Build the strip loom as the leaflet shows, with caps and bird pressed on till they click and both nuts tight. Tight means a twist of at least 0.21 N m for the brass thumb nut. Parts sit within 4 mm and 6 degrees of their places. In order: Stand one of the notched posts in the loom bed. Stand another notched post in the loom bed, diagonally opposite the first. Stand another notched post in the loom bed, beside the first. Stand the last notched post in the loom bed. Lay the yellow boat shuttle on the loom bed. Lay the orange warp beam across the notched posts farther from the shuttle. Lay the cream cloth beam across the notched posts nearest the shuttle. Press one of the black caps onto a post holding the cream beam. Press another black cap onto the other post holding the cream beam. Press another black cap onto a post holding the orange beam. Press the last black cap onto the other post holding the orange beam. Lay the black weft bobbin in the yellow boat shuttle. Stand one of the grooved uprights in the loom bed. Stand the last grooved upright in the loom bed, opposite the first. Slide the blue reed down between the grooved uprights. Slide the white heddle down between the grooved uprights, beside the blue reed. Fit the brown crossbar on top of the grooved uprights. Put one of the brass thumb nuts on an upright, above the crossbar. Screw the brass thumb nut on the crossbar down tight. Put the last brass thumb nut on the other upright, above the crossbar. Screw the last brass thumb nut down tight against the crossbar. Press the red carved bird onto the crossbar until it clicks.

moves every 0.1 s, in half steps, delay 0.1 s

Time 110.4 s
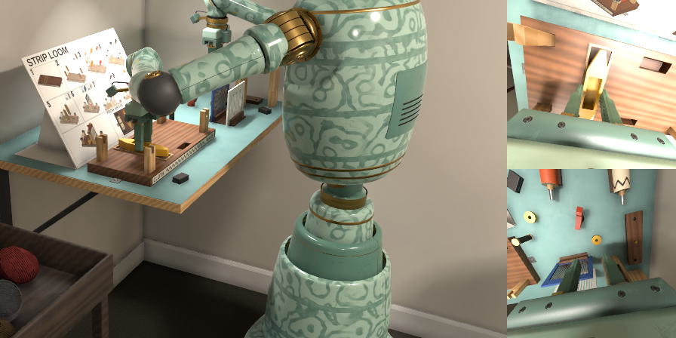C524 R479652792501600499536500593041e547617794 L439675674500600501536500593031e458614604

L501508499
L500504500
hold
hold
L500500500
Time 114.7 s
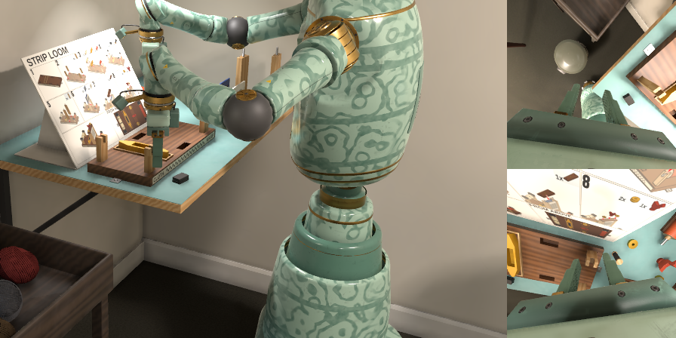C524 R434652730502600500485500599041e495617769 L457657608499600501484499599043e504606557

B500500583
B500499580
B501500576
B501500571
B501500565
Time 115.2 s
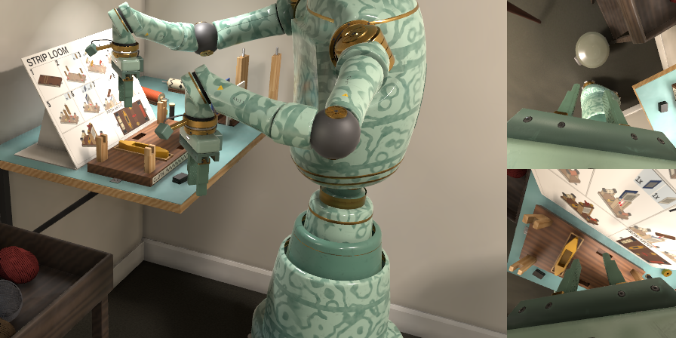C524 R424652688501600501457500590041e472617742 L482657578499600501457499590043e542606542

B500499559
B500500550
B500500542
B500500533
B500500524
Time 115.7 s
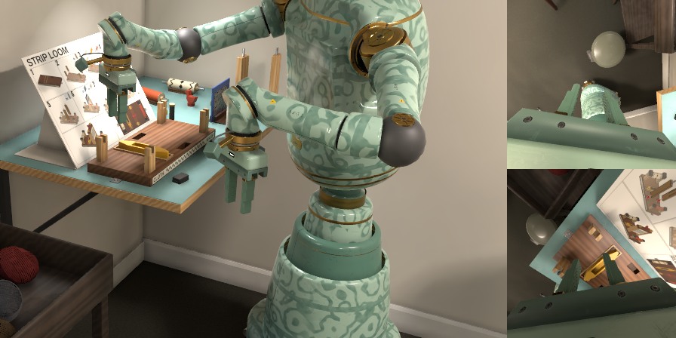C524 R425652659501600501441500580041e460617720 L503657562499600501440499580043e570606538

B500500515
hold
hold
hold
hold
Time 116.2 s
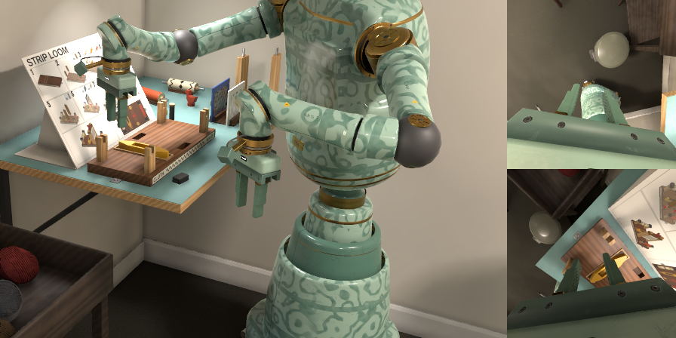C524 R426652654501600501438500578041e458617714 L507657560499600501437499578043e577606538

hold
R513500527500506500500
R526502557500514500500
R535504585500520500500
R539502598500524500503
R540504604500526500500
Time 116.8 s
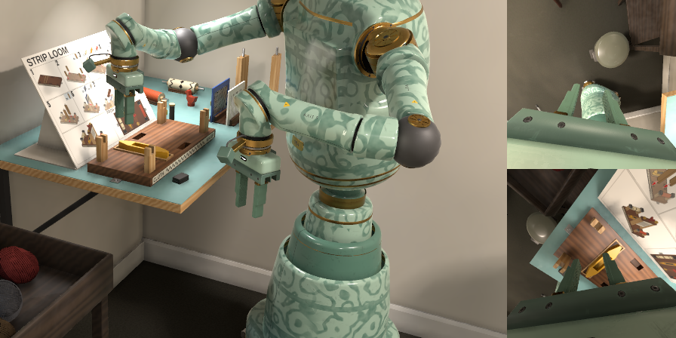C524 R430653664500600501445500583041e458617727 L507657560499600501437499578043e577606538

R537504607500528497503
R534504609500528497500
R530504608500528497500e537490607
R526504610501528499500e544488602
R521504611501528499505
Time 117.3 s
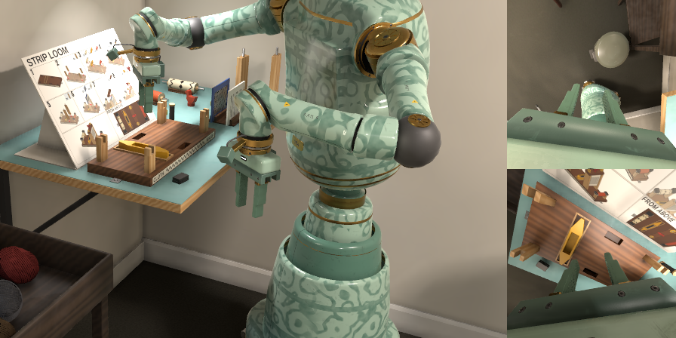C524 R439654691501600500466500594047e464616756 L507657560499600501437499578043e577606538

R519504611501528499500
R514504613501530499503
R510504614501530499500
R506504613500528500500
R502504612500528500500
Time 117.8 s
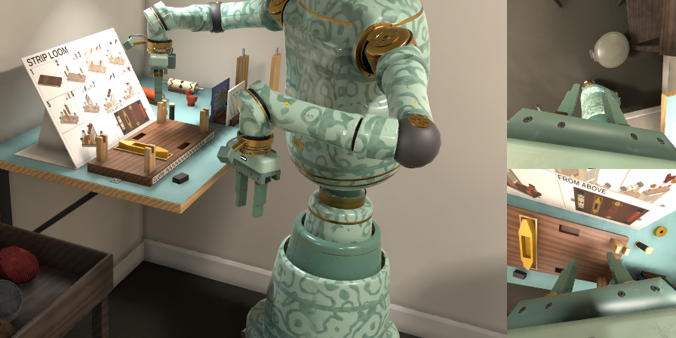C524 R443655720501600500492500600055e480607782 L507657560499600501437499578043e577606538

R497504610501528499500
R492508611501528499500
R489514608500528500503
R486518608500528500500
R483524608500528500500
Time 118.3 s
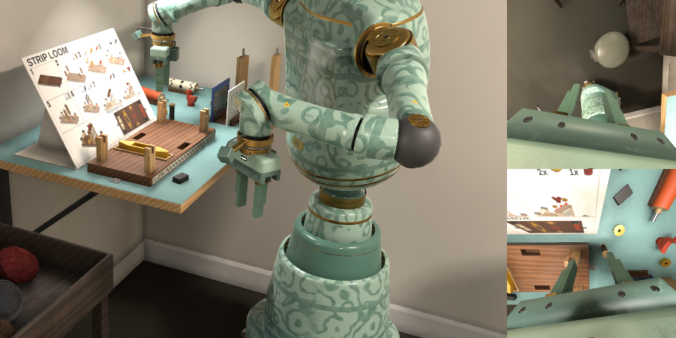C524 R442657749501600500517499598055e495585794 L507657560499600501437499578043e577606538

R479528604500526500500
R474528603500526500500
R470528601500526500500
R467528601500526500500
R464530599501524501500
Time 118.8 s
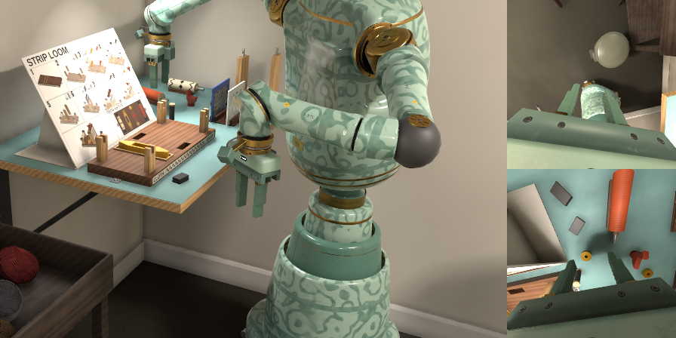C524 R436664777501600500541500591058e499579796 L507657560499600501437499578043e577606538

R464528596503524500500
R467526582501522499500
R472522562500516500500
R482514533501508501500
hold
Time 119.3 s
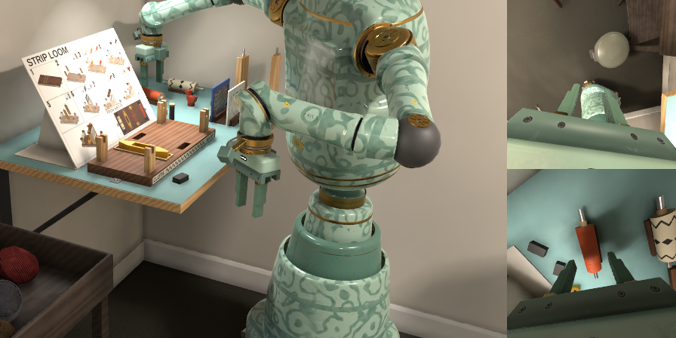C524 R428671800502600499558500581058e494590794 L507657560499600501437499578043e577606538

hold
hold
hold
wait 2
R501500499
hold
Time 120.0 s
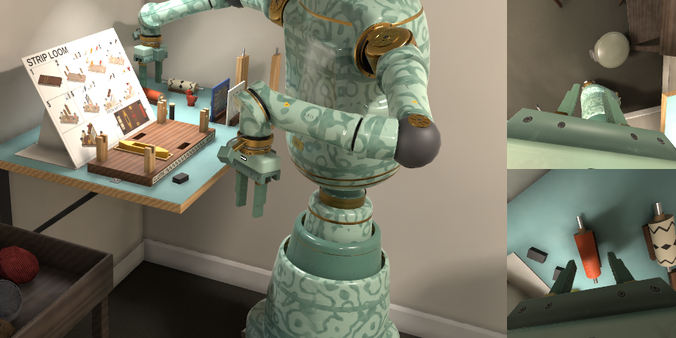C524 R427672801501600500559499581058e493591794 L507657560499600501437499578043e577606538

hold
hold
R492518500
R483536500500502503500
R484546499
R493542502
